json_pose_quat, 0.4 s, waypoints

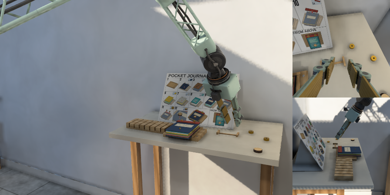R 1005 -509 87, 52 -13 -85, -32 -95 -5, 42. Base. Camera -139 -732 423, 85 50 -19, 50 -87 -4
{"arm": {"position": [1.005, -0.509, 0.087], "rotation": [0.021, 0.947, -0.163, 0.277], "gripper": 0.042}, "base": [0.000, 0.000, 0.000]}

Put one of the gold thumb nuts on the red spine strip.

{"arm": {"position": [1.008, -0.640, 0.075], "rotation": [0.085, 0.916, -0.266, 0.288]}}
